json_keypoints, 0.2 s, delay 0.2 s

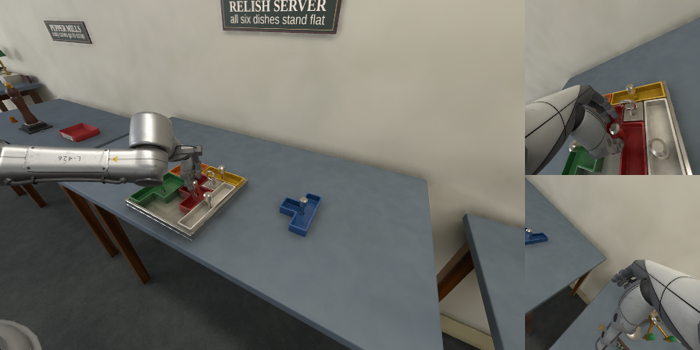R 378 -416 298, 0 0 -100, 100 0 0, 104, tips 9 -10 133, 25 112 135, 7 113 135, -11 113 131. L 587 356 71, 2 -2 -100, -96 -28 -1, 40, tips 14 -22 134, 25 -78 136, 6 -78 135, -11 -78 131. Base. Head 15 36. Camera 138 22 472, 78 21 -59, 26 -97 0
{"right": {"points": [377.9, -416.4, 417.9, 315.7, -416.2, 298.1, 439.4, -416.1, 297.7], "thumb": [8.8, -10.0, 133.1], "index": [24.9, 112.2, 134.9], "middle": [6.5, 112.7, 135.3], "ring": [-11.4, 113.1, 131.3]}, "left": {"points": [585.3, 358.9, 190.7, 558.4, 348.0, 70.5, 615.8, 364.5, 71.0], "thumb": [14.0, -22.5, 133.9], "index": [25.0, -78.4, 135.7], "middle": [6.1, -78.4, 135.3], "ring": [-11.0, -77.5, 131.0]}, "base": [0.0, 0.0, 0.000], "head": [0.261, 0.630]}

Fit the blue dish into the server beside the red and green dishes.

{"right": {"points": [377.6, -416.3, 418.0, 315.5, -416.2, 298.2, 439.2, -416.1, 297.9]}, "left": {"points": [586.4, 330.4, 250.4, 558.7, 321.5, 130.2, 617.2, 336.0, 130.7], "thumb": [13.9, -22.3, 134.0], "index": [25.0, -78.9, 135.8], "middle": [6.1, -78.7, 135.4], "ring": [-11.0, -79.6, 131.0]}, "base": [0.1, 0.0, 0.000]}
